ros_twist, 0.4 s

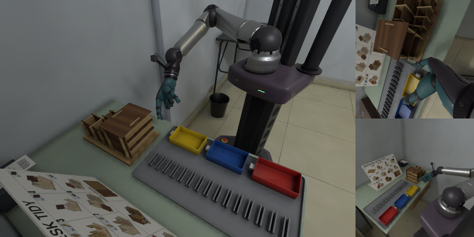R 468 -118 123, 32 89 -32, 52 -45 -73, 96, tips 15 -10 123, 24 104 125, 6 104 125, -10 40 66, -21 39 59. Base. Camera 767 361 558, -44 -61 -66, -79 61 -5

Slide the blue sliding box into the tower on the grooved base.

twist: {linear: {x: -0.024, y: 0.096, z: -0.020}, angular: {x: -0.35, y: -0.29, z: 0.52}}
gripper: {position: 0.096}
thumb: {thumb_x: 0.000, thumb_y: 0.000, thumb_z: 0.000}
index: {index_x: 0.000, index_y: 0.000, index_z: 0.000}
middle: {middle_x: 0.000, middle_y: 0.000, middle_z: 0.000}
ring: {ring_x: 0.000, ring_y: 0.000, ring_z: 0.000}
little: {little_x: 0.000, little_y: 0.000, little_z: 0.000}
cmd_vel: {linear: {x: 0.000, y: 0.000}, angular: {z: 0.000}}
